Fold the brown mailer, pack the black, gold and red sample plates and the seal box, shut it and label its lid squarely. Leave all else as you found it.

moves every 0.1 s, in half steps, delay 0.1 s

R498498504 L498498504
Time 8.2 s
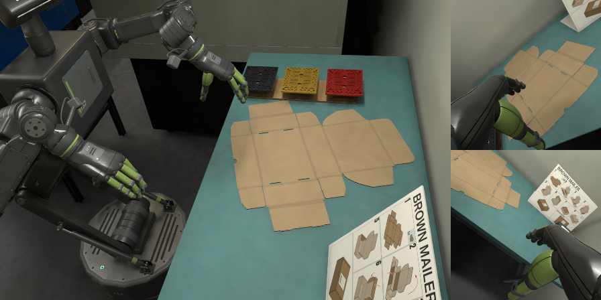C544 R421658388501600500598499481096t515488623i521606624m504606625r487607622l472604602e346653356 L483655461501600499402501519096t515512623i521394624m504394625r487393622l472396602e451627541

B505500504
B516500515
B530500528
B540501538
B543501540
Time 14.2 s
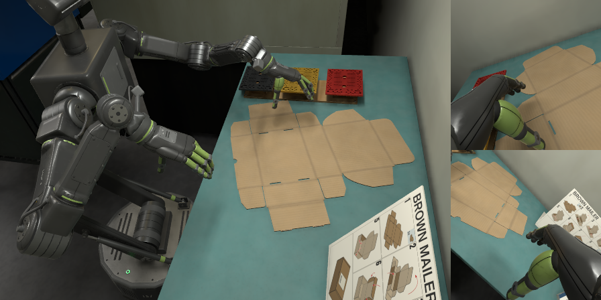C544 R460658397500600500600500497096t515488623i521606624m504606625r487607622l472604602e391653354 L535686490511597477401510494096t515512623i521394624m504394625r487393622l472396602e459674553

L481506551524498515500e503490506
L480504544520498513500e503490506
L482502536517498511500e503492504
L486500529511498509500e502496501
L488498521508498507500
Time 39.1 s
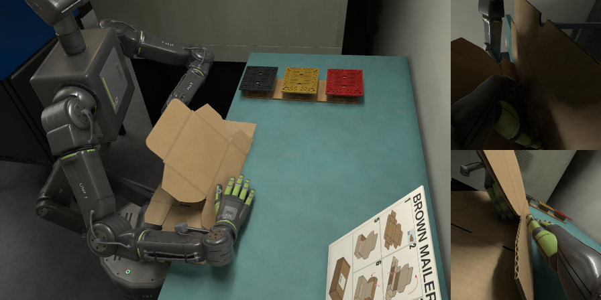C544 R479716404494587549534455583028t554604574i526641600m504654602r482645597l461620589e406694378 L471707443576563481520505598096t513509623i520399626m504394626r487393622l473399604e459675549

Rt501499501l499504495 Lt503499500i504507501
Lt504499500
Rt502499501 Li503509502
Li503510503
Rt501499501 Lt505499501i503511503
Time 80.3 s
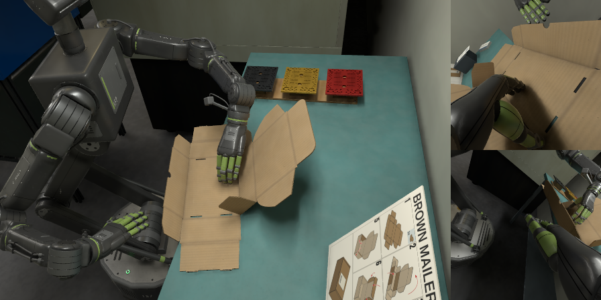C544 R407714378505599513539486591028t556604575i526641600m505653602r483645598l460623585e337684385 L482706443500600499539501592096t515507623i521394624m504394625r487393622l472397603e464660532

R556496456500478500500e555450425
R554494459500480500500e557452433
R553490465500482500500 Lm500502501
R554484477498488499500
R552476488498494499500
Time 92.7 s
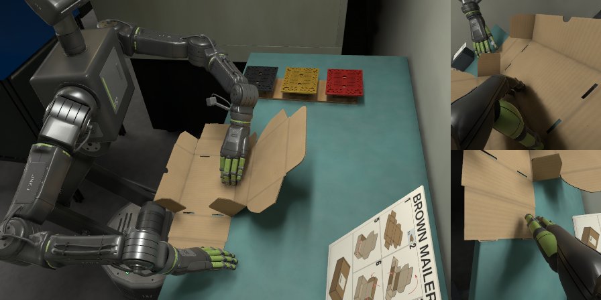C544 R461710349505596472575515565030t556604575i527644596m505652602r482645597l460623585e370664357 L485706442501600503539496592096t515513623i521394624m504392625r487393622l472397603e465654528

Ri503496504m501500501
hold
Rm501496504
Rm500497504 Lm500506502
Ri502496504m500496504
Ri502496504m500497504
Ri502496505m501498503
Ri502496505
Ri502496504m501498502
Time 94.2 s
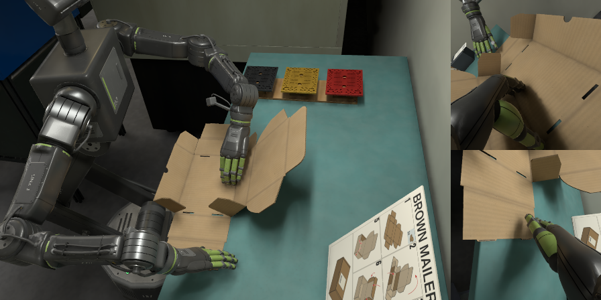C544 R461709350505596472575515565028t556604575i526642599m504652603r482645597l460623585e370664358 L485706442501600503539497592096t515513623i521394624m504393625r487393622l472397603e465654528

Ri503500499
Ri503500499m501500500
Ri503500498 Lm500505501
Ri503500498
Ri503500498
Ri503500497
Ri503501496
Ri503501496
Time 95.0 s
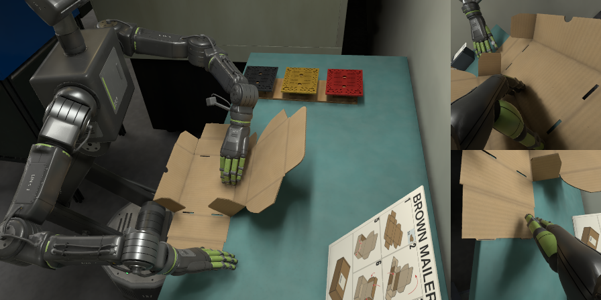C544 R461710349505596472575515565030t556604575i527643597m505654602r482645597l460623585e370664358 L485706441501600503539497592096t515512623i521394624m504394625r487393622l472397603e465654528

R496502503i503502496m500499501
Ri503504494
Ri501500500 Lm499504500
Ri499499503m501498503
Ri497498505
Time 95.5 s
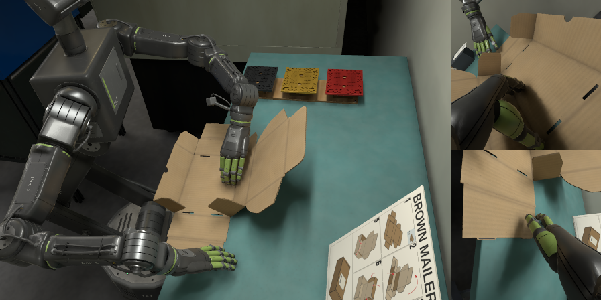C544 R461710349505596471574516565031t556604575i530646592m504654600r482645597l460623585e370664357 L485706442501600503539496592096t515512623i521394624m504394625r487393622l472397603e465654528

Ri497498505m501497503
Rm501498502
Ri499498503
Ri500497503m502497503 Lm500504502
Ri500496504
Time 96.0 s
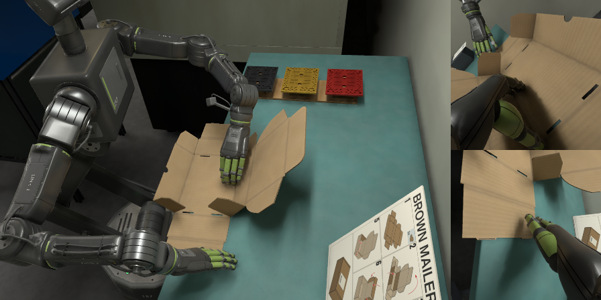C544 R461710349505596472574516565031t556604575i526644596m504654601r482645597l460623585e370664357 L485706442501600504539496592096t515512623i521394624m504394625r487393622l472397603e465654528

Ri500497503
Ri501499500m502497503
Rm502497504 Lm500505501
Rm502498503
Rm502497504
Ri501500500m502497503
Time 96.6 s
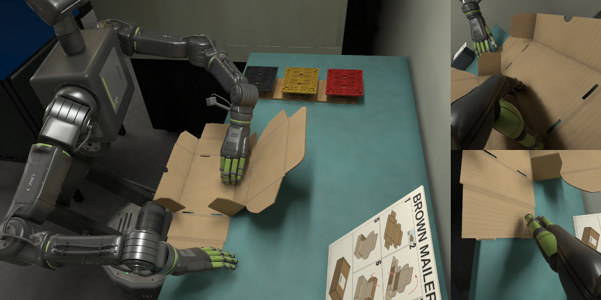C544 R461710349505596472574516565030t556604575i527643596m505654601r482645597l460623585e370664357 L485706442501600503539496592096t515512623i521394624m504394625r487393622l472397603e465654528

hold
hold
Ri501500501
Rm501497504 Lm499505501
Ri501499502
hold
hold
Ri501499501m501497503
Ri501500500
Lm499504502
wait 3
Lm500504501
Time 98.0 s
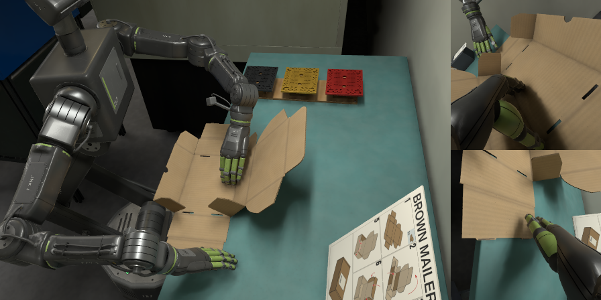C544 R461710349505596472574515565030t556604575i527644596m504654602r482645597l460623585e370664358 L485706442501600503539496592096t515512623i521394624m504394625r487393622l472397603e465654528

hold
hold
Ri501500500
Lm499504500
hold
Rm502497504
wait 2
Ri501499500m501498502 Lm500504501
hold
Ri501498501
Ri501498502m501496504 L503502504
Ri501498502 L505496503502500501500
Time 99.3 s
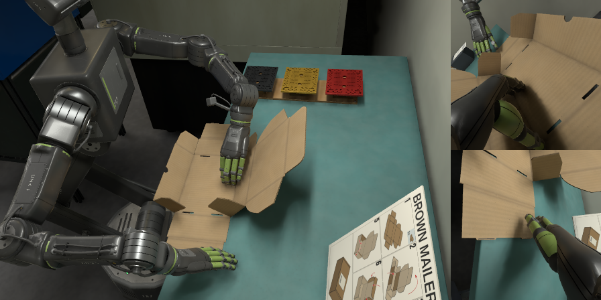C544 R461710349505596472574515565030t556604575i527643596m504654601r482645597l460623585e370664358 L485706442501600503539496592096t515512623i521394624m504394625r487393622l472397603e465654528

L509494500500500500500
Ri501498502 L513494498m500500501
L515496497m500497499
L515498497m500497499
R496496503 L504488497502492501500
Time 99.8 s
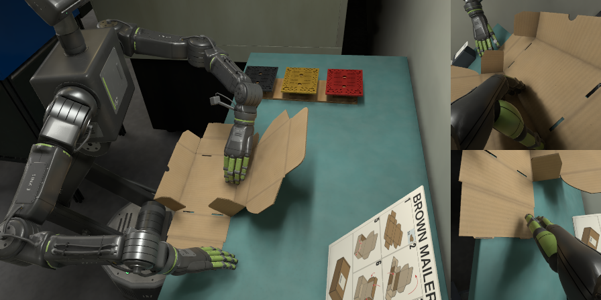C544 R461710349505596472574515565029t556604575i527642597m504653602r482645597l460623585e370664358 L488705441501600503539496592096t515512623i521394624m504396626r488393622l472397603e464654526

R499478502i500499501 L479464497506472501500m500499500
R499462502499500502500i500499501 L455446498509458500500
R494458506501500498500i499501500m500501500 L445444500509452500500e511440534
R481466514504500493500m499503497 L445452500509452500500e507432520
R459484525509500484500i499502499 L447464496511452501500
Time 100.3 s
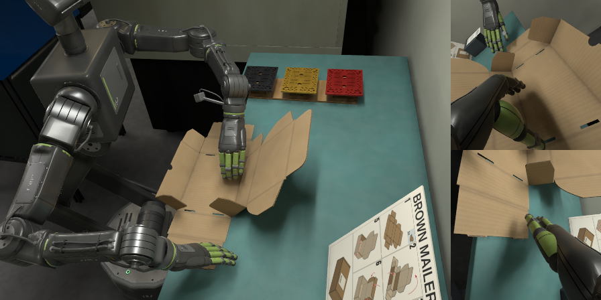C544 R461704350505596472574515565028t556604575i527641598m505651605r482645597l460623585e370663357 L482696440499600509513491599096t515512623i521394624m504394625r488393622l472397603e466645531

R439500537514502478500i500501499 L447476496512450502500
R427508542517502473500m500499500 L447480496510450503500e497472485
R420514545518500471500m500503496e411576586 L449486497510450503500e495482479
R421516548518500471500 L451490498511452501500e495490472
R423520549518500471500 L452490496511452501500e493490467
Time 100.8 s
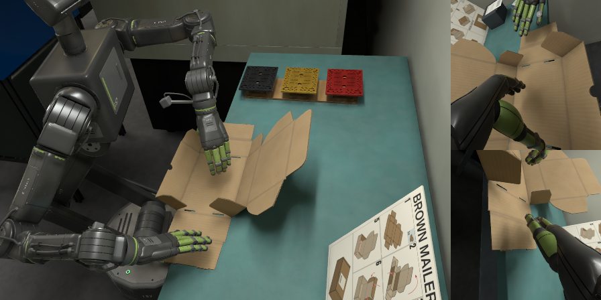C544 R446704359526595484575490565027t556604575i527643597m504649608r482645597l460623585e351683373 L468690439492598517468481593096t515512623i521394624m504394625r488393622l472397603e466634530

R430530548517500473500 L452496496510450503500e491490458
R434538548515500476500 L452502496511450501500
R439544549515500476500 L451510498511452501500e488498452
R442548550515500476500 L451510498511452501500e487516449
R444550551516500479500 L454510497511450501500
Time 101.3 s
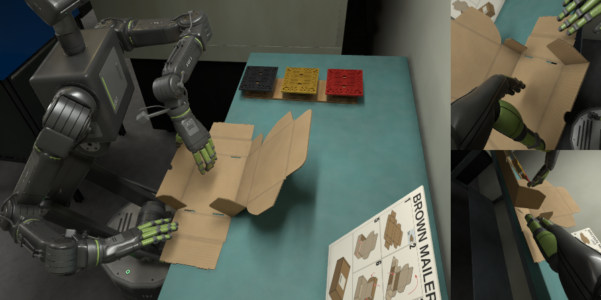C544 R427713373549587498569462561028t556604575i527643597m504650606r482645597l460623585e335696404 L454690438483596520430473567096t515512623i521394624m504394625r488393622l472397603e464631520

R454540543514500483500 L460510498510458503500
R474520522508500490500 L479506500506478501500
hold
hold
hold
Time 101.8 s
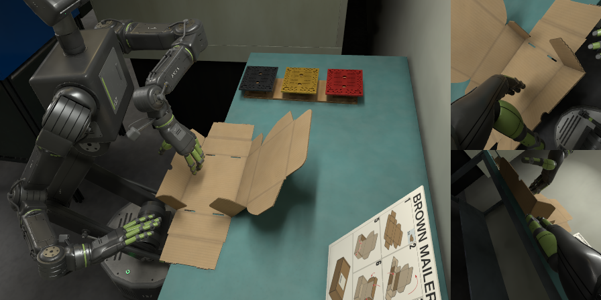C544 R418721381560579506563448557028t556604575i527643597m504650606r482645597l460623585e332700421 L446692437476595520415469542096t515512623i521394624m504394625r488393622l472397603e461633512

hold
hold
R499500502
hold
hold
hold
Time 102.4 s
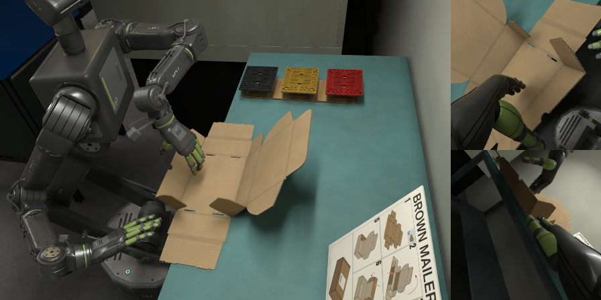C544 R418721381560580506564448557028t556604575i527643597m504650606r482645597l460623585e332700421 L446692437476595521415469543096t515512623i521394624m504394625r488393622l472397603e461633512

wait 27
R504532505 L504522505499500502500e504528505
R510562508 L508542507501500503500e506556506
R519562506e511512506 L511546506e503562504
R527544501m500499500e523520499 L514538503e499554502
R538522493m500503496 L518528501500502500500
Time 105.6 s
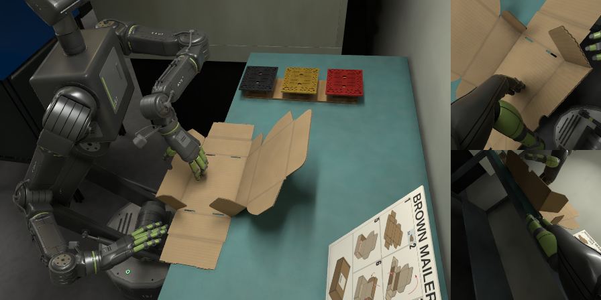C544 R421732382560580506564448557028t556604575i527643597m504650606r482645597l460623585e334702422 L448700438475594521415468543096t515512623i521394624m504394625r488393622l472397603e462642513

R546506491 L520520497
R531498494 L514516499m500497500
R512498500499502502500 Lm500492500
L505512503503498504500t500497501i500499500m500491500
Lt500496502i501498500m500489500
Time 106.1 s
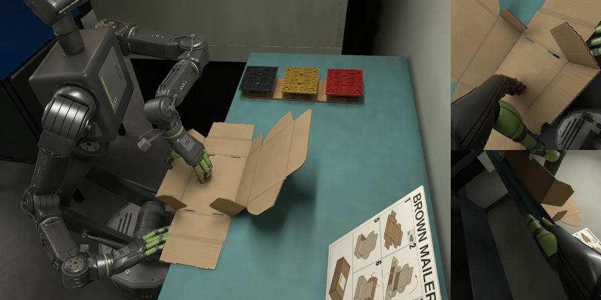C544 R427734380560580505564449557028t556604575i527643597m504650607r482645597l460623585e340705419 L450702437476595520415470544096t515515622i521396625m504400626r488393622l472397603e462646513

Lt500495502i501497499m500488499
Lm500486499
L504512505t501493502m500485498
R504500500 Lt501492503i500498499m500483498
Lm500482497
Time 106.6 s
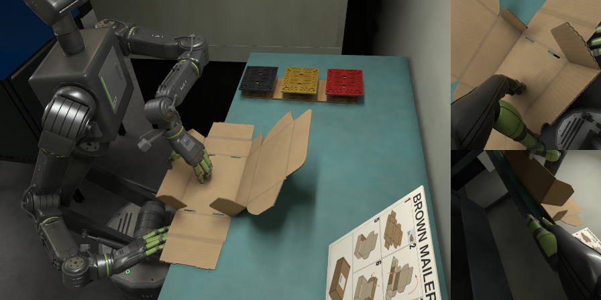C544 R427734380560580505564449557028t556604575i527643597m504650607r482645597l460623585e340705419 L451702437476595521415469543096t515515622i521396625m504400626r488393622l472397603e462646513

Lt500493502m500481497
Lt500492502m500480497
Lt500493502m500481497
Lm500480497
Lm500481497
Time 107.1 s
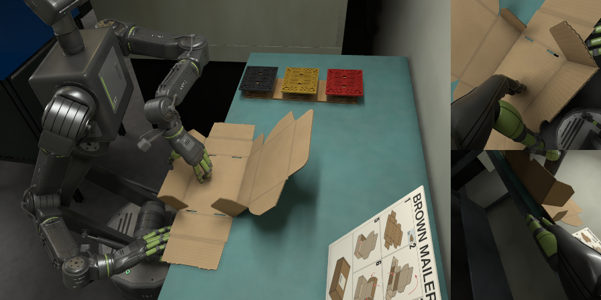C544 R428734380560580505564449557028t556604575i527643597m504650607r482645597l460623585e340706419 L451702437476595520415470543096t515511623i521398625m504397625r488393622l472397603e462646513

R503496499 Lt500496501m500480496
R504480500
R506462497498498499500 Lm500480496
R512460482493496496500 Lt500498500m500480496
R521468470490492492500
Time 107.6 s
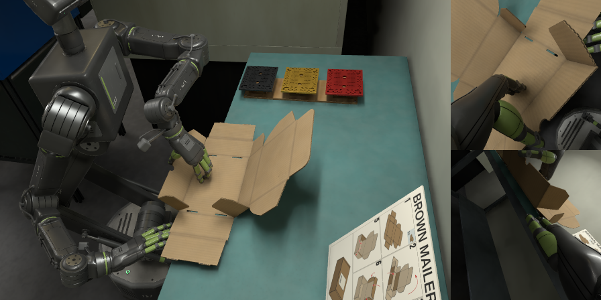C544 R428729379560580505563449558028t556604575i527643597m504650606r482644598l460623585e340705418 L451702437477595520415470543096t516509624i521398625m504395625r488393622l472397603e462646513

R530468475491488495500r500501499 Lt499500500
R534464484496484500500 Lt499504499
R528458499508484511500r499502497 Lm501485497
R518452510517486523500
R511446513519486531500m499505494r498503497 Lt500502500m502489498
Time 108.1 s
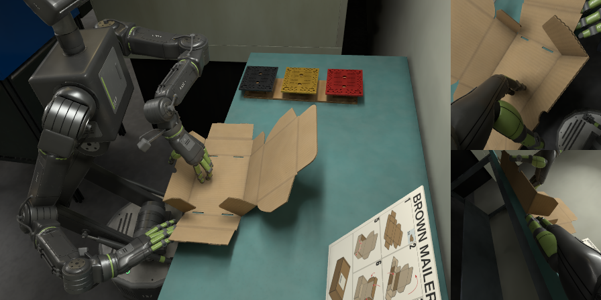C544 R435720375557582511557451566027t556604575i527643597m505648609r483644598l460623585e344703404 L451702437478595520415471543096t515511623i521398625m503388624r488393622l472397603e462646513

R508444514521484532500m499507491r499501499 Lm502491498
R509442516517486528500m499508489r500499501 Lm502493499
R511444517508490523500m500508489 Lm502494499
R513444518503492520500m501508489 Lm502494499
R513448518499492518500m501506490 Lm502495500
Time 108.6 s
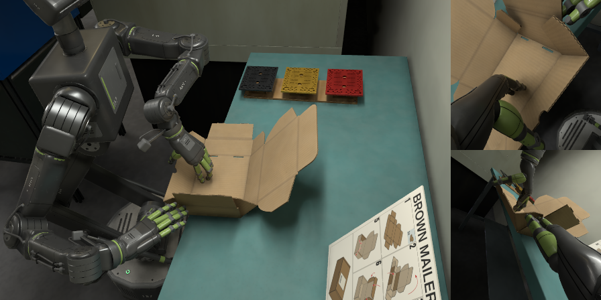C544 R436705379531591527562459567028t556604575i527643597m503650606r482645597l460623585e347693385 L451702437478596520414471543096t515513623i521398625m504388624r488393622l472397603e462646513

R508468514m501505491 Lm502496500
R504490505m502503493 Lm501497500
Lm501498500
Lm501499501
Lt502489502
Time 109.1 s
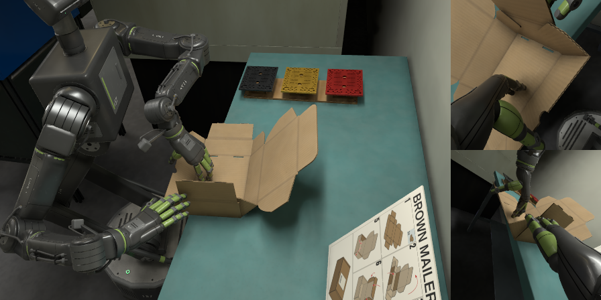C544 R437700381525593528562463569031t556604575i527643597m504656597r482645597l460623585e350689379 L451702437478596520414471543096t515513623i521398625m504389624r488393622l472397603e462646513

Rm501500499 Lt504478502m501499501
Rm501500500 Lt505466503
Rm501500501 Lt505459499
Rm501500502 Lt505456492
Rm502500502 Lt504454488
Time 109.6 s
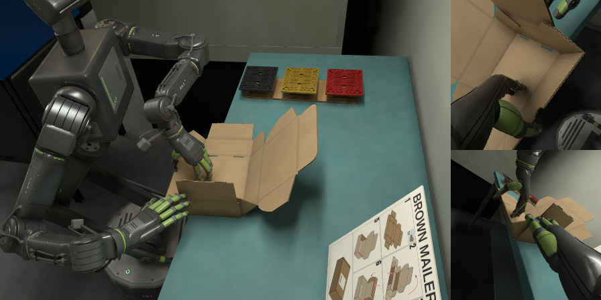C544 R436700382525593528562462569031t556604575i527643597m504655597r482645597l460623585e350689379 L451702437478595520415471543074t520482626i521398625m503386623r488393622l472397603e462646513

Rm502499502 Lt504459478
Lt504465471
Rm501499502 Lt504469468
Rm501499502 Lt503476471
Rm501499502 L503514504t501481478
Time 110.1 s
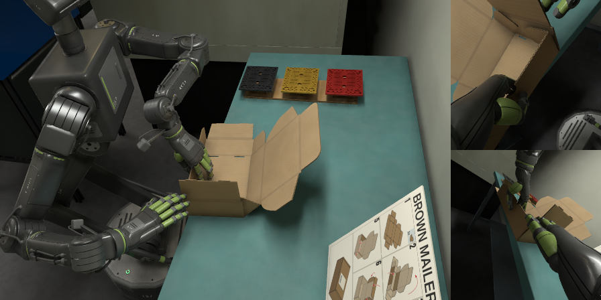C544 R436700381525593528562462569030t556604575i527643597m505655600r482645597l460623585e350689380 L451702437479596520414472543023t526427600i521398625m502380621r488393622l472397603e462646513

Rm501498503
Rm500498503 Lt518505503i500501500
R506498501499498502500 Lt519512504
R526490503498492504500e520482472 Lt515510502
R547484505495486504500m499500500e542472452 Lt509512503i500496499
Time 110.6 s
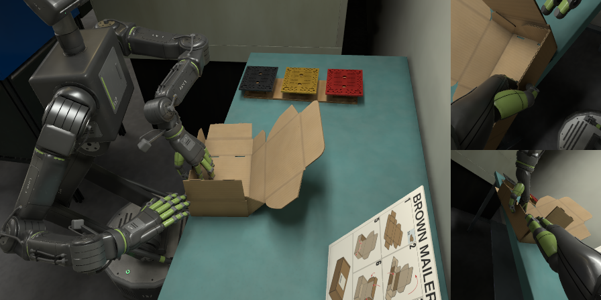C544 R437699381524593528561463570029t556604575i527643597m506652603r482645597l460623585e350689379 L452702437479596519414472543024t548430599i521402626m503380621r488393622l471395602e462646513

R558482507495484504500m499500500e556468449 Lt506511503
R557480509495484504500e557468451 Lt500501499
R546482516493486505500m500501499e546468462 Lt495489494
R531486526490490506500m500501498e532470472 Lt490482490
R512498536484494507500i500501499 Lt488479488
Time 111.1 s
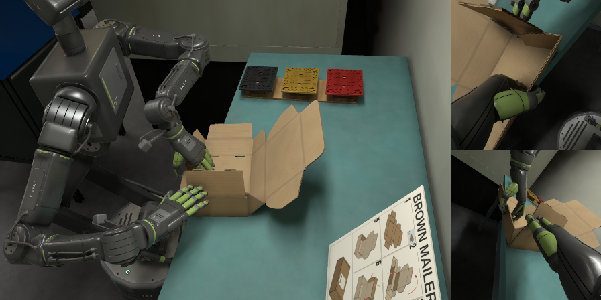C544 R450695384516595527552469579029t556604575i527643597m504653603r482645597l460623585e363681367 L452702437479596520414472543032t554436599i521397625m503380622r488393622l471395602e462646513

R497512542484498509500 Lt488481489
R492524539486502508500m502501499 Lt490487493
R493532530489502508500m504500501 Lt494498501
R495524518493500505500i501499501 Lt500510507
Rm505497503
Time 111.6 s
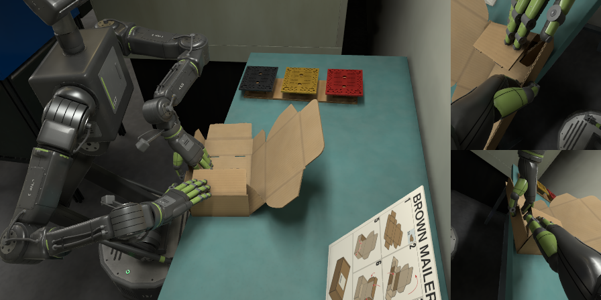C544 R449699392510598516554481582032t556604575i526644596m502656598r482645597l460623585e364678365 L451702437479596520415472544024t551427598i521397625m501378621r488393622l471395602e462646513

Ri501498502m505496504 Lt507497493l499500500
Ri501498502m504496505 Lt508494492l499500500
Rm504497504 Lt506494492l499500500
Rm503496505 Lt502497495l501500500
Rm503495506 Lt502499497l501500500
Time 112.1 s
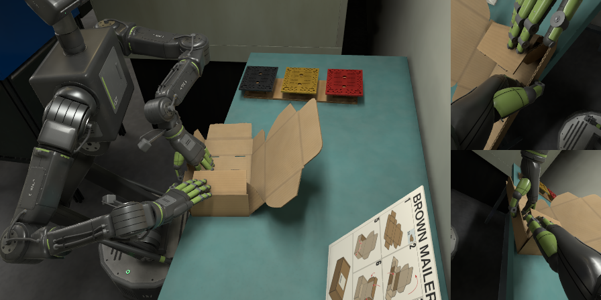C544 R449699392511598516554481582031t556604575i527644596m504656599r482645597l460623585e363678365 L452702437479596520414472544027t562431595i521397625m504380621r488393622l470395602e462646513

Ri501498502 Lt502500498
Rm503494507
Ri501498502
Ri500498503m503494507 Lt497486487
R498504495496498503500m503493507 Lt494483486
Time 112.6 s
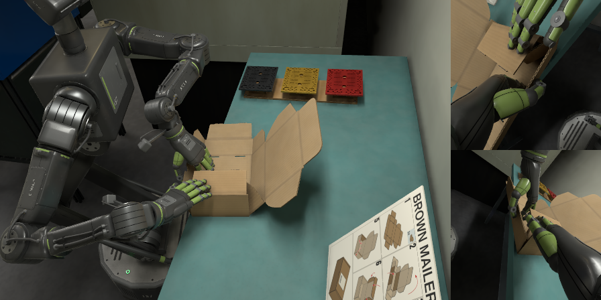C544 R449699392511598516554481582031t556604575i527643596m504655600r482645597l460623585e363678365 L452702437479596520414472544028t565432594i521397625m504381622r488393622l471395602e462646513

R500500488m503493507 Lt490482486
R502500483m503493508 Lt489484487
R502500483m503494507 Lt492489489
R502498483496496503500 Lt497495492
R504498484i500500499 Lt503502498
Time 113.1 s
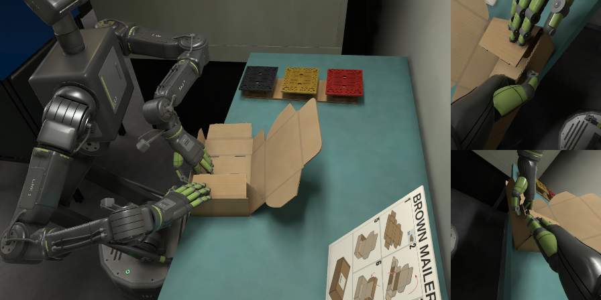C544 R450698389511598516554481582029t556604575i527642599m505653602r482645597l460623585e364678365 L451702437480596520415473544014t564417580i521397625m502378621r488393622l471395602e462645513

R503500490i500501499 Lt506508501
Ri500502498 Lt507513503
Rm499495505 Lt507513503
Lt501507501
Rm498495505 Lt496495499
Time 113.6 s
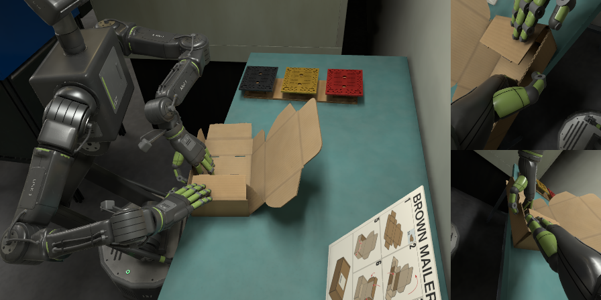C544 R450698387510598516553481583030t556604575i527644597m507653602r482645597l460623585e365677364 L452702437479596520414472543026t571430581i521397625m504381622r488393622l471395602e462646513

Lt495490498
Rm498495505 Lt495495504
Rm498495505 Lt494500508
Rm498495505 Lt491500506
Rm498495505 Lt492499503
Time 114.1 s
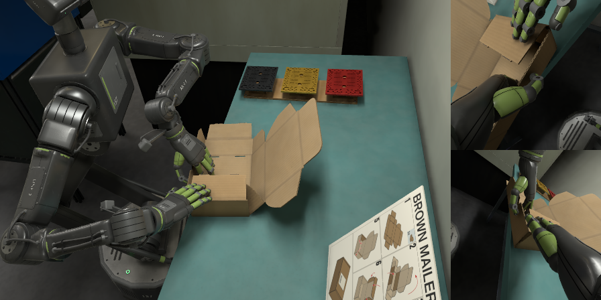C544 R450697387510598516553481583030t556604575i527644597m506653602r482645597l460623585e365677364 L452702437479596519414472543021t564425586i521397625m504381622r488393622l471395602e462646513

Lt496501503
Rm498495505 Lt499501499
Lt501502498
Rm498495506 Lt501503498
Lt500501498
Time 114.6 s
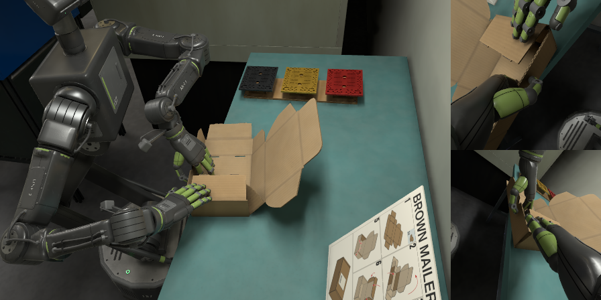C544 R450697387510598516552481583030t556604575i527644597m505653602r482645597l460623585e365677364 L452702437479596519414472543022t560426587i521397625m504381622r488393622l471395602e462646513

Rm497495505 Lt501500503
Rm497496505 Lt499499505
Lt499500506
Lt499500505
Lt499501503
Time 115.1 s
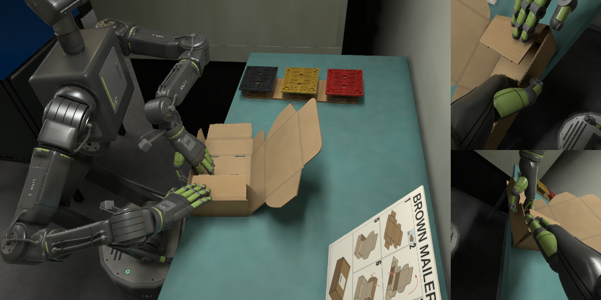C544 R450697387510598516552481583030t556604575i527644597m504653603r482645597l460623585e365677364 L452702437479596519414472543023t560427592i521397625m504381622r488393622l471395602e462646513

Rm498496504 L494510506t499512511i500506501m500525503r500514500l501509505
R501506503498502504500 L496488507504502509500t483548530i501500500m500522504r500503500l501502501
R500510509m498497503 L501460507502506508500t457579527i500495498m500520504r500496500l501498499
R498510508m498497503 L514432508494518503500t458567516m500499501r500492500
R497508505m497496504 L526422510486534497500t474540500m500493500r500496500
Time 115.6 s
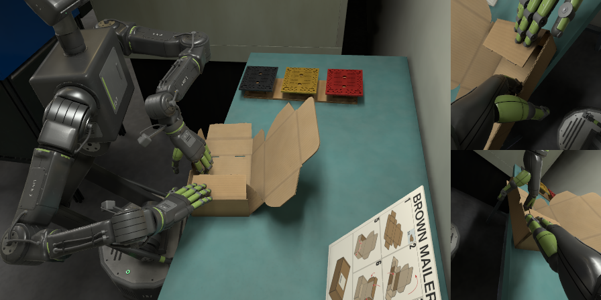C544 R450698388510598516552481583030t556604575i527644597m504654601r482645597l460623585e365677364 L452697438477595521417470546073t534487626i521396625m504402626r487395622l471397603e462644514

L535428508481544494500t491515497i500499500m500493500e514454549
R499504502496502503500i500501499m498494506 L537440502479548493500t496505498e511442554
R499504502m499494506 L537460491480548491500l501500500e507460545
Ri500499501m499494506 L538478477478548490500e505496528
Rm499494506 L537492470477550492500l500501501e505524516
